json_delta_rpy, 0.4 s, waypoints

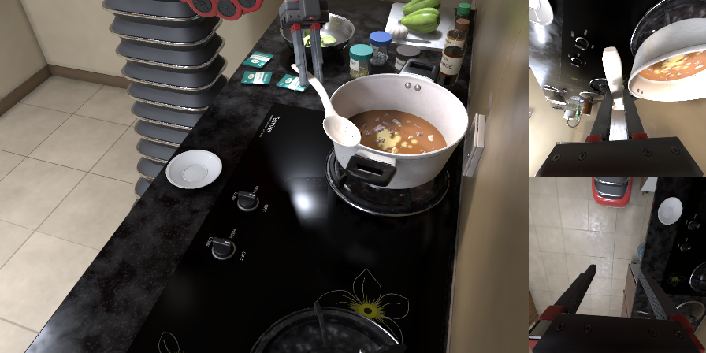R 601 116 380, 0 0 -100, 0 100 0, 80. L 330 589 217, 63 32 -71, -58 80 -15, 18. Camera 1010 768 665, -66 -27 -70, -34 94 -4

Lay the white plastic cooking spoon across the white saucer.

{"right": {"position": {"x": 0.0, "y": 0.1, "z": 0.1}, "rotation": {"roll": 0.1, "pitch": -0.1, "yaw": 0.0}}, "left": {"position": {"x": 45.9, "y": -71.5, "z": -35.0}, "rotation": {"roll": 6.3, "pitch": 3.2, "yaw": -29.0}, "grip": 0.00}}
